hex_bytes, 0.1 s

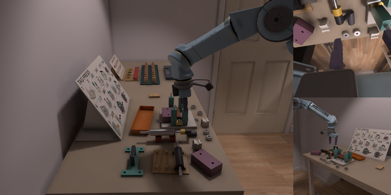R 139 384 754, 10 99 -1, -1 1 100, 64. Base. Camera 529, -1 41 91, 100 3 0

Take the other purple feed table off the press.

7E08EA8027AA7CD5AA1D4800800800
